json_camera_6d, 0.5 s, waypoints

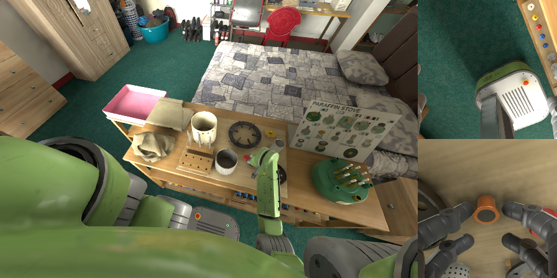R 275 141 800, 17 25 95, -87 -42 27, 27, tips 18 -21 146, 18 22 146, -18 23 146, -18 -23 146. L -496 287 677, 0 53 85, 70 -60 38, 126, tips 18 74 147, 18 -74 147, -18 -74 147, -18 74 147. Base. Camera 785, 0 -53 -85
{"right": {"position": [0.275, 0.141, 0.800], "rotation": [-0.470, 0.871, -0.141, -0.866, -0.424, 0.265], "gripper": 0.027, "thumb": [0.018, -0.021, 0.146], "index": [0.018, 0.022, 0.146], "middle": [-0.018, 0.023, 0.146], "ring": [-0.018, -0.023, 0.146]}, "left": {"position": [-0.496, 0.287, 0.677], "rotation": [-0.710, -0.598, 0.372, 0.704, -0.601, 0.377], "gripper": 0.126, "thumb": [0.018, 0.074, 0.147], "index": [0.018, -0.074, 0.147], "middle": [-0.018, -0.074, 0.147], "ring": [-0.018, 0.074, 0.147]}, "base": [0.000, 0.000, 0.000]}

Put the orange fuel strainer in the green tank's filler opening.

{"right": {"position": [0.275, 0.141, 0.801], "rotation": [-0.469, 0.871, -0.147, -0.867, -0.422, 0.264], "gripper": 0.013, "thumb": [0.018, -0.013, 0.146], "index": [0.018, 0.015, 0.146], "middle": [-0.018, 0.015, 0.146], "ring": [-0.018, -0.015, 0.146]}, "left": {"position": [-0.495, 0.287, 0.677], "rotation": [-0.710, -0.598, 0.372, 0.704, -0.601, 0.377], "gripper": 0.126, "thumb": [0.018, 0.074, 0.147], "index": [0.018, -0.074, 0.147], "middle": [-0.018, -0.074, 0.147], "ring": [-0.018, 0.074, 0.147]}, "base": [0.000, 0.000, 0.000]}
